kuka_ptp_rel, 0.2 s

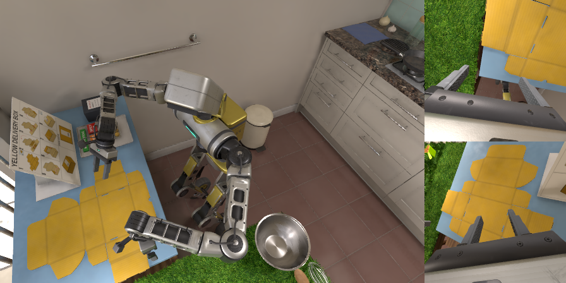R joints 87 51 -78 120 69 -72 56, 482 -124 178, 52 28 -80, 29 -95 -15, 56. L joints 86 49 -79 101 89 -98 39, 453 220 125, 0 0 -100, -22 -98 0, 110. Torso joints 350. Base. Camera 438 531 1057, -38 -46 -80, -80 61 3

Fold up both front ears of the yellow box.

R: PTP_REL {A1 -0.52, A2 2.28, A3 -0.34, A4 1.50, A5 7.36, A6 -8.23, A7 7.38}
